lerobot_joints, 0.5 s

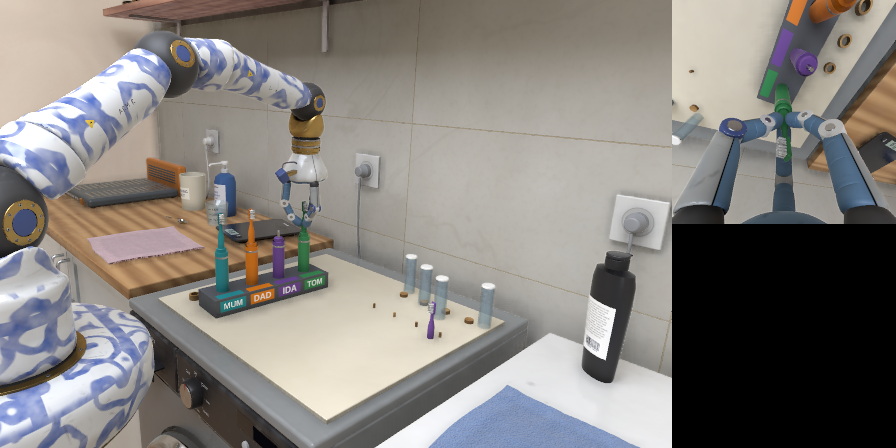R joints -28 54 -26 55 25 72 -75, 650 187 160, 3 5 -100, 17 98 6, 5, tips 0 -10 145, 9 5 146, -10 5 146. Torso joints 586. Base. Camera -27 -634 441, 66 70 -26, 73 -68 3
{"j1.pos": -28.1, "j2.pos": 54.5, "j3.pos": -25.7, "j4.pos": 55.1, "j5.pos": 24.5, "j6.pos": 72.4, "j7.pos": -74.7, "grip.pos": 3, "thumb_x.pos": 0.0, "thumb_y.pos": -9.8, "thumb_z.pos": 144.9, "index_x.pos": 8.7, "index_y.pos": 5.4, "index_z.pos": 145.7, "middle_x.pos": -9.5, "middle_y.pos": 5.3, "middle_z.pos": 146.0, "t1.pos": 586.1, "forward.pos": 0.0, "left.pos": 0.0, "turn_left.pos": 0.0}

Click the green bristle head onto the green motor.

{"j1.pos": -27.9, "j2.pos": 56.0, "j3.pos": -25.2, "j4.pos": 55.2, "j5.pos": 24.7, "j6.pos": 70.9, "j7.pos": -74.8, "grip.pos": 26, "thumb_x.pos": 0.0, "thumb_y.pos": 18.1, "thumb_z.pos": 125.0, "index_x.pos": -26.3, "index_y.pos": -15.4, "index_z.pos": 111.5, "middle_x.pos": 27.1, "middle_y.pos": -15.7, "middle_z.pos": 110.6, "t1.pos": 585.5, "forward.pos": 0.1, "left.pos": 0.1, "turn_left.pos": 0.0}
